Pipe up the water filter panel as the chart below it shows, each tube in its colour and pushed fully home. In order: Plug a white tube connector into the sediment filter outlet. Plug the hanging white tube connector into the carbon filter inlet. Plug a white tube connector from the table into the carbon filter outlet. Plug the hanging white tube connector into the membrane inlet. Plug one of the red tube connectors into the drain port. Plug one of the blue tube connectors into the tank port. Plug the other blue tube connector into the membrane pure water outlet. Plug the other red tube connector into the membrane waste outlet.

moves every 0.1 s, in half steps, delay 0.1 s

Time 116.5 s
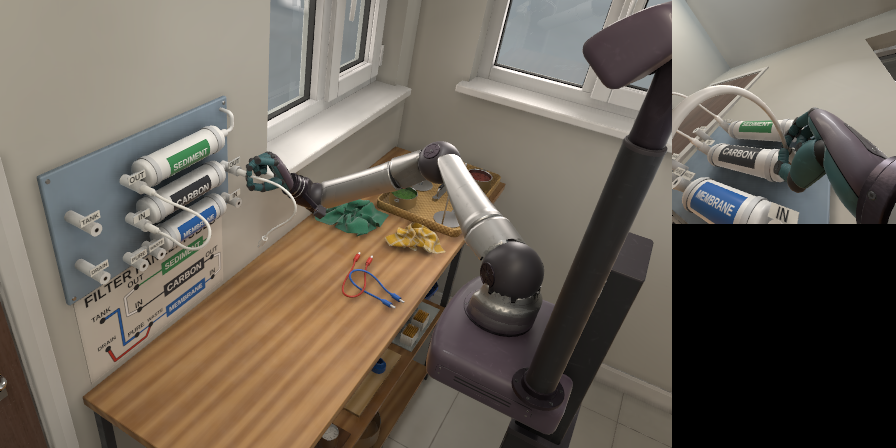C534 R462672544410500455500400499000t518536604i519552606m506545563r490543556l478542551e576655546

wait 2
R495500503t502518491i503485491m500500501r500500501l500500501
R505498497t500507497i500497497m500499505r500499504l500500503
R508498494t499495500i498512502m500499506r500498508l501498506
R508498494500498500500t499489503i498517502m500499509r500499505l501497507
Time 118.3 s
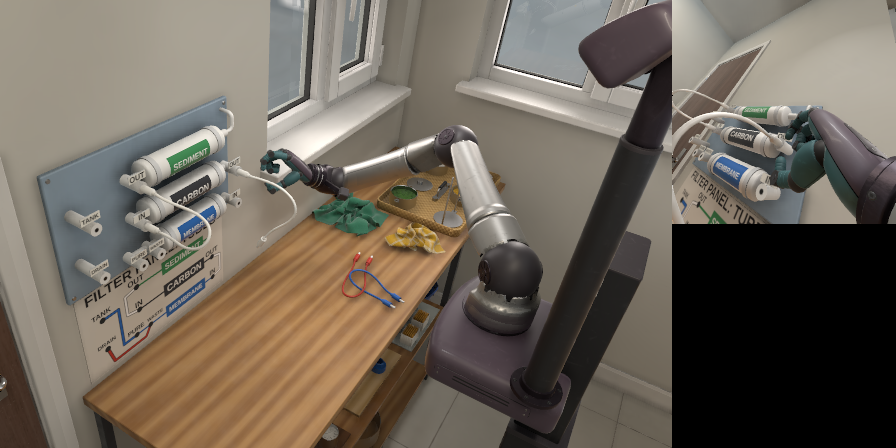C534 R472678554416526452471404499017t517524607i517569608m506544574r490541566l478539560e584643545

R517560526498494454500
R515574526498492456500
R510576519498494456500
R505572513498494456500
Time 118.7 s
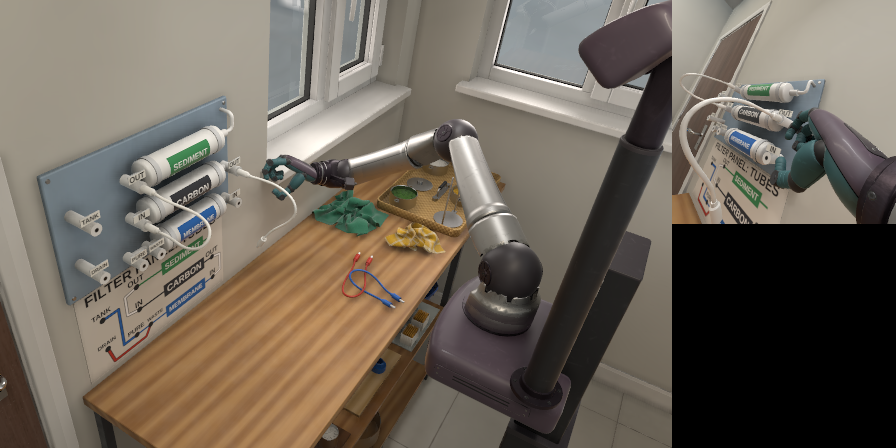C534 R475689558427545449448415499017t517524607i517569608m506544574r490541566l478539560e582639544

R499562506498494456500e465502490
R496556501496494456500
R493552496496494456500
R492548492497494458500
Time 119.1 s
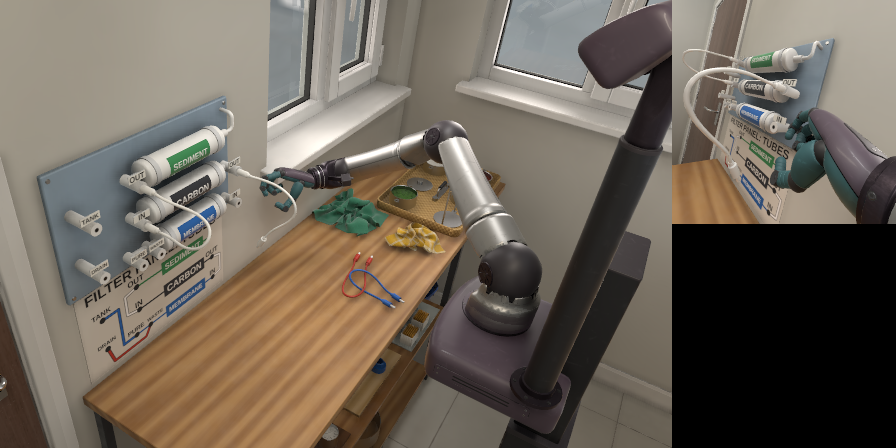C534 R476701560443561445428431499017t517524607i517569608m506544574r490541566l478539560e576640542

R491546486497494460500
R492542480498496465500
R494536472498496471500
R495526468501498480500
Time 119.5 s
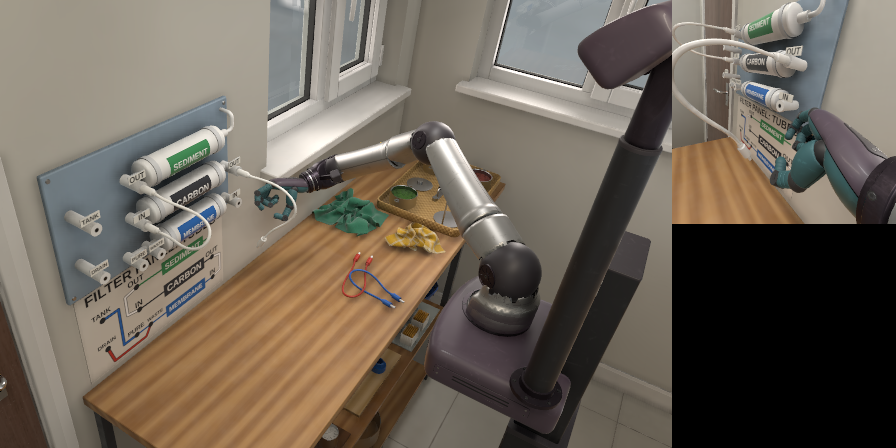C534 R475710558461571441414450498017t517524607i517569608m506544574r490541566l478539560e569640540

R498516473
R498508481
R500504490500500498500
R501500494
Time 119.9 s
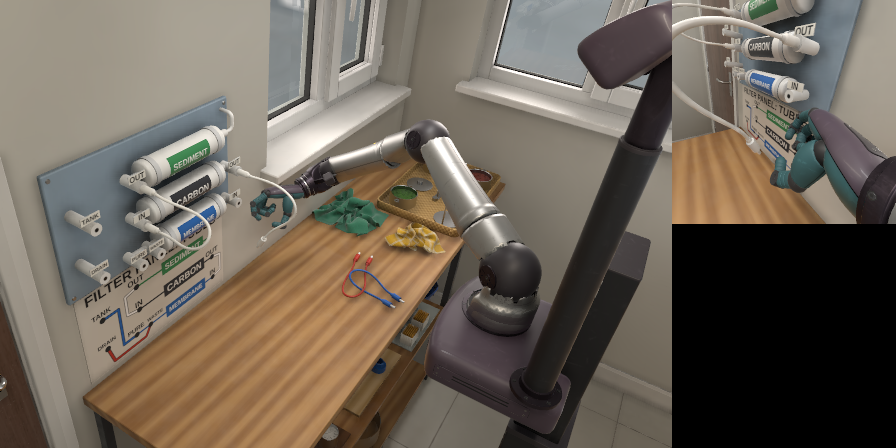C534 R474714554468574441409458497017t517524607i517569608m506544574r490541566l478539560e566638538

hold
hold
hold
R501502486
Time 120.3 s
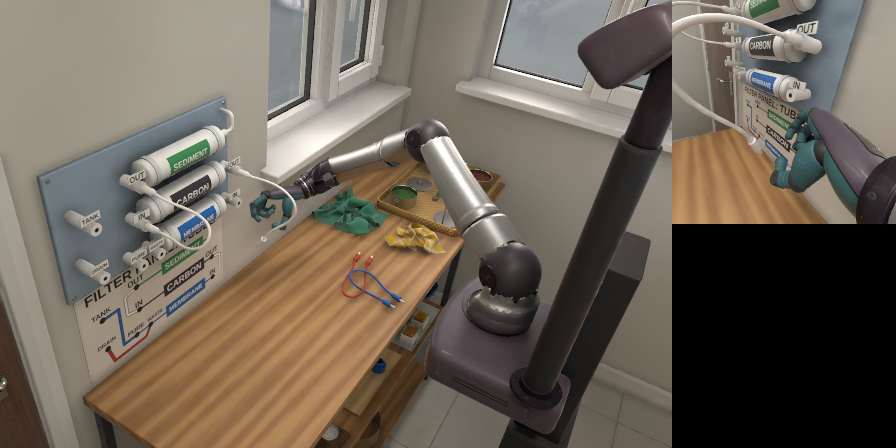C534 R474714553468574441409458497017t517524607i517569608m506544574r490541566l478539560e565638537

R500506471500498502500
R500508455e506490499
R498510446
R500510447
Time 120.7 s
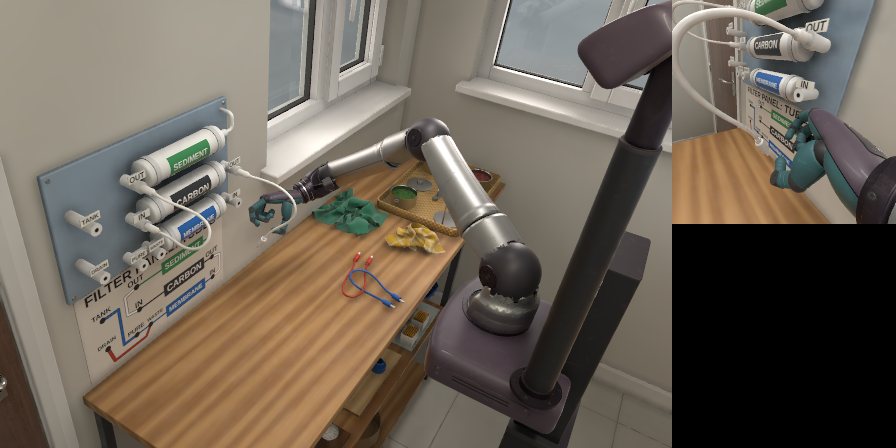C534 R474715549468574440410458496017t517524607i517569608m506544574r490541566l478539560e566637537

R499510451
R499508459
R499506469
R501504480
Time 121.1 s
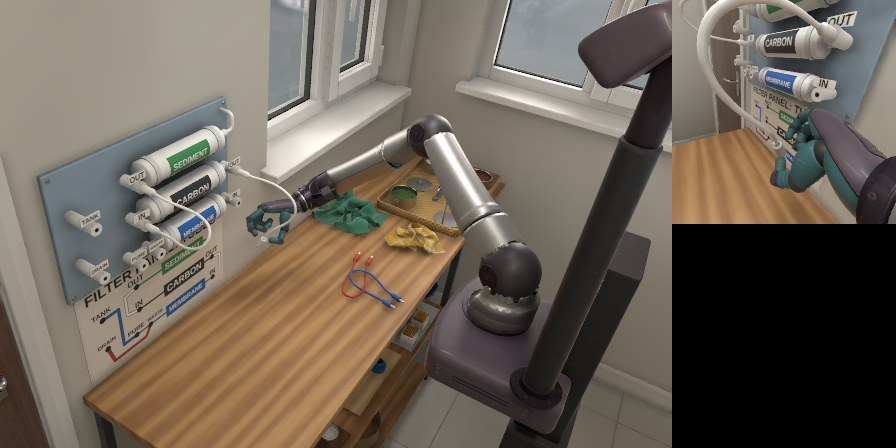C534 R474717541468574440410458496017t517524607i517569608m506544574r490541566l478539560e566634536

hold
R501500494
hold
hold
hold
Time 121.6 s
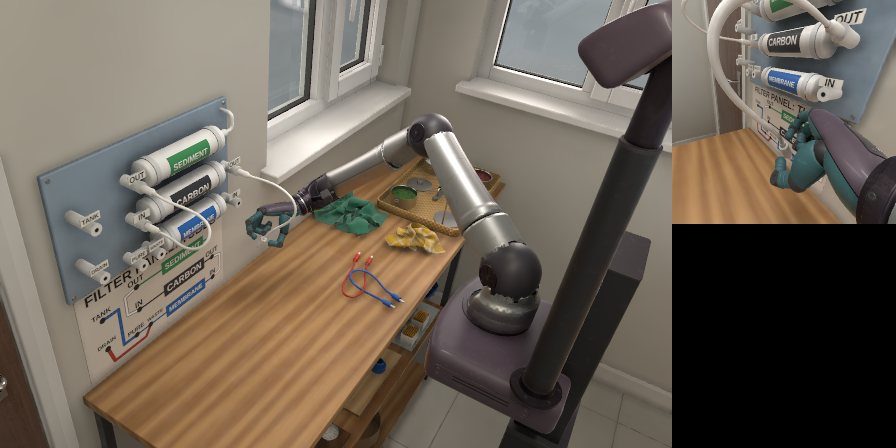C534 R473718539468574440410457496017t517524607i517569608m506544574r490541566l478539560e566633536

R502500498502500502500t500505500i500495500
hold
Ri500495500
Ri500495500
Rt500501500i500495500
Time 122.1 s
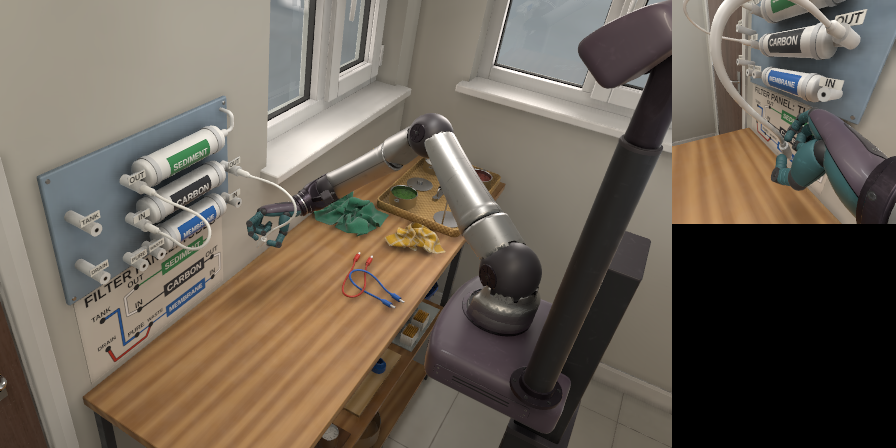C534 R473718539467574441410457496011t517529607i517565608m506544574r490541566l478539560e566634536

Rt501502500i501495500
Rt501503500i501495500
Rt500504500i501495500
Ri500497500
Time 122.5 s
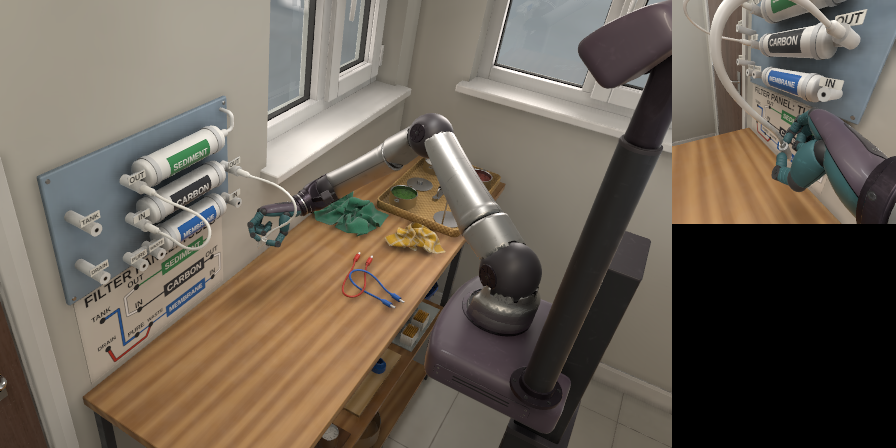C534 R473718539467574441410457496006t518531607i518559608m506544574r490541566l478539560e566634536

Rt500504497i501495497m500500499r500500499l501500499
Rt501509494i502490493m500500497r500500497l501500497
Rt502514492i503486491
Rm500500497r500500497
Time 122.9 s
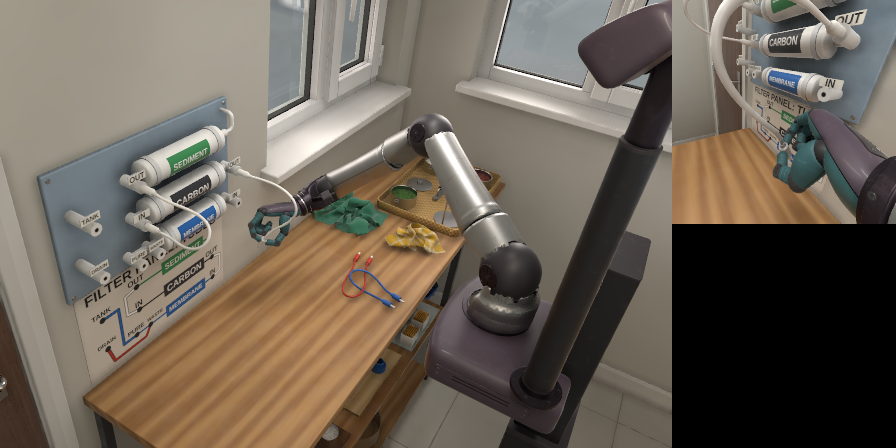C534 R473718539467574441410457496003t518533606i519558608m506544573r490541564l479539559e566634536

Rt501514493i503485491m500500497r500500497l501501497
Rm500500497
Rm500500497r500500497
Rm500500497r500501497l500500498
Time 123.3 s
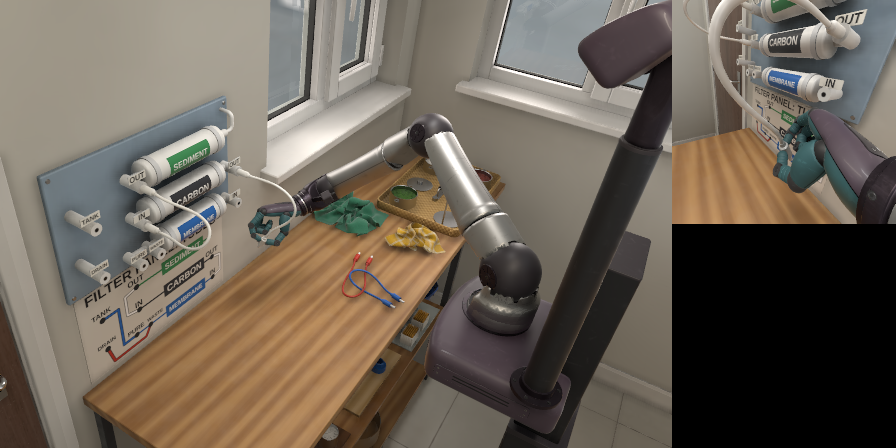C534 R473718539467574441410457496002t518533606i518558608m507544569r490541561l479540555e566634536

hold
R504492499502500502500m500500497r500501497l500500498
R510482500505500505500
R518466504509500512500
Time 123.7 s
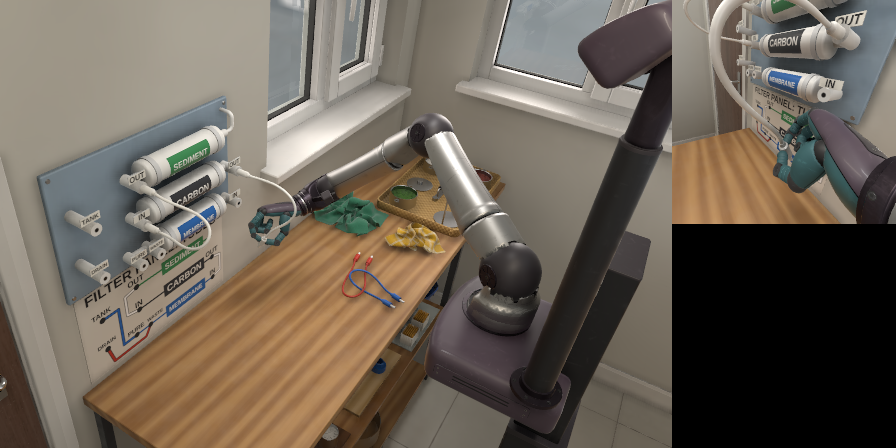C534 R474718539467574441410456496002t518533606i518558608m507544565r490542557l479540553e567633536

R525452508514498520500m500501498r500501499l500501499
R530438511517498526500e551468503
R535430516520498531500e558468505
R535428516521498535500e560472505
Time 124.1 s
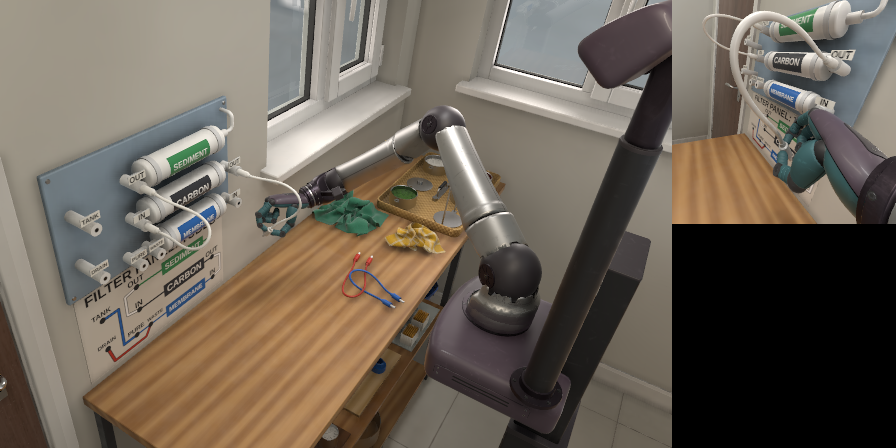C534 R477709541459574447416447491003t518533606i518558608m507545563r490542556l478541552e572629536

R529436515520496537500e554484508
R522448513518496537500
R516460512518496539500
R512468511518496539500
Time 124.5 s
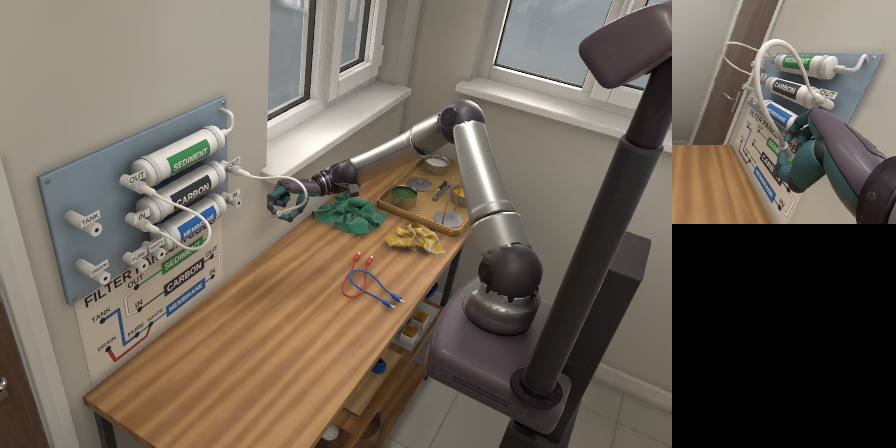C534 R481699544444570455429432482003t518533606i518558608m507545563r490542556l478541552e582625537

R510472509518496539500
R506474508518498539500
R505476507520498539500
R500478508520498537500
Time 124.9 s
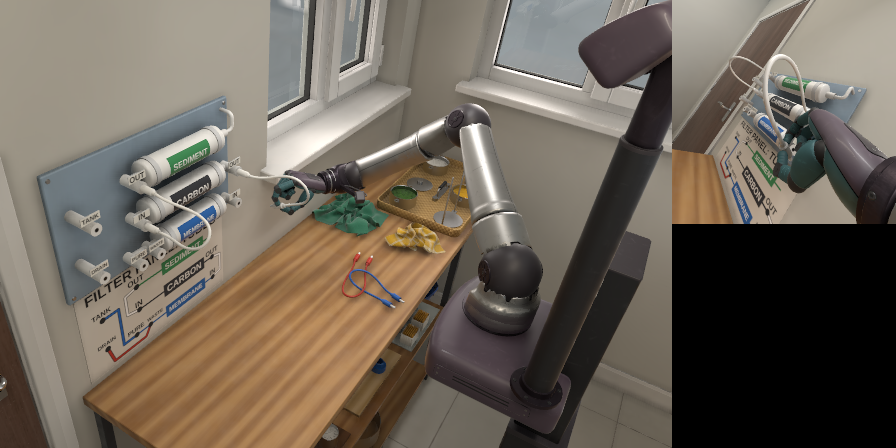C534 R482694546430560461447420473003t518533606i518558608m507545563r490542556l478541552e586628540

R498480510520496537500e512538519
R489482512518496537500
R480488514517498535500
R471492512514498528500
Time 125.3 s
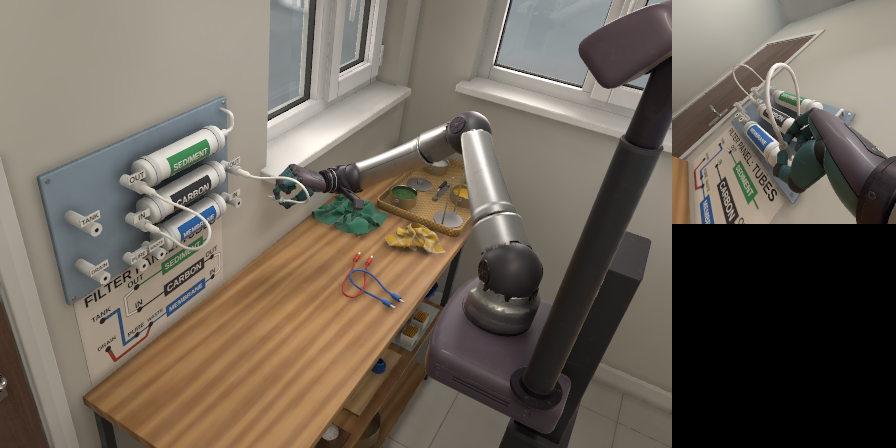C534 R481690549419548466466414462003t518533606i518558608m507545563r490542556l478541552e589633543

R463496510510498521500
R467498509506498512500
R476500505503500507500
hold
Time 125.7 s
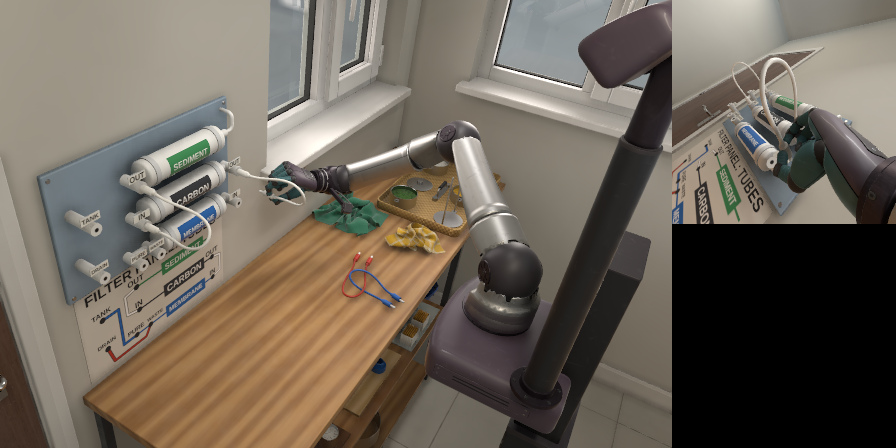C534 R475690551414540468476413457003t518533606i518558608m507545563r490542556l478541552e585640545

R496498499
R498498498
R498500498502500500500
R500500498
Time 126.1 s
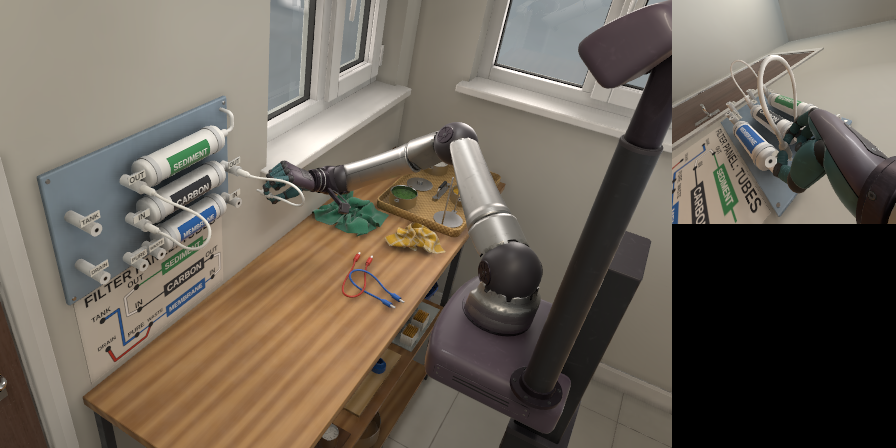C534 R473689551414539468476413456003t518533606i518558608m507545563r490542556l478541552e584641545

hold
hold
R495506487
R485514476500498500500
R475524464
